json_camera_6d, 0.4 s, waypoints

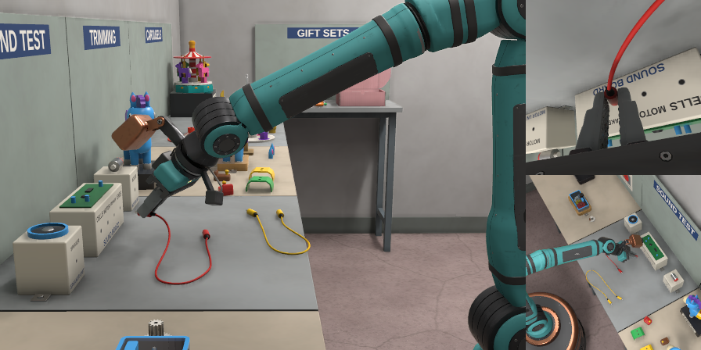R -216 63 1180, -64 65 42, -37 21 -90, 12. Camera 389, 0 -97 -22
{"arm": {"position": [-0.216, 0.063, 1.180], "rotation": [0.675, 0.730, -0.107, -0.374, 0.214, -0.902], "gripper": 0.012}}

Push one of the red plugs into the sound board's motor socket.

{"arm": {"position": [-0.238, 0.075, 1.175], "rotation": [0.723, 0.681, 0.114, -0.058, 0.225, -0.973], "gripper": 0.000}}
